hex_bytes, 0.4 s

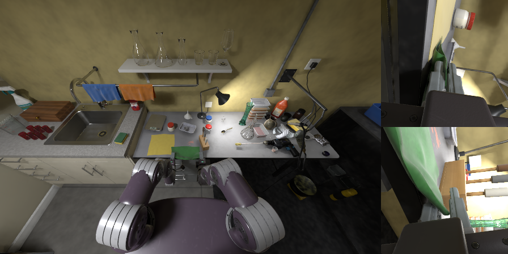R 85 924 526, -1 18 98, 1 -98 18, 18. L -142 924 525, -1 17 99, 0 -99 17, 7. Base. Head 0 48. Camera 1753, 0 74 67, 100 0 0

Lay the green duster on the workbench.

633842768800800800C77800800800800800800F4A800800800800800
